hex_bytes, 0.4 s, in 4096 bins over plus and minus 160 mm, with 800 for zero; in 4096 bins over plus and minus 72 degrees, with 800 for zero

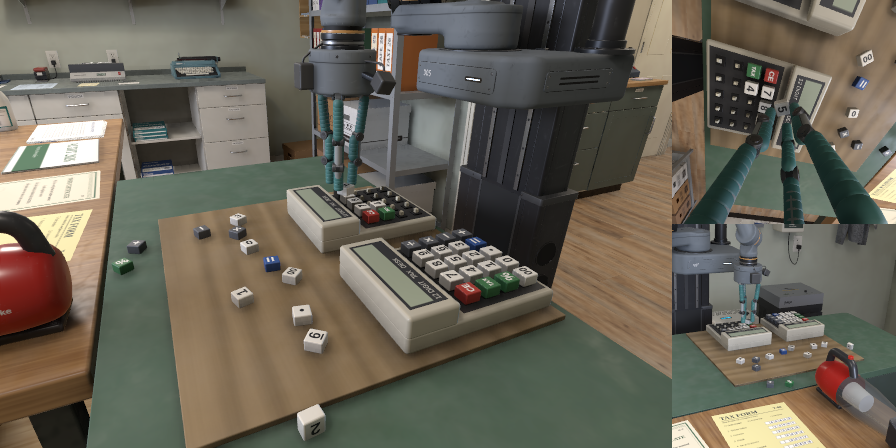R 7 225 651, -1 100 -1, -14 -1 -99, 27. Camera 328, 0 43 90, 100 0 0

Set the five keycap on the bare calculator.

9A859B87B7FD801A96D1F
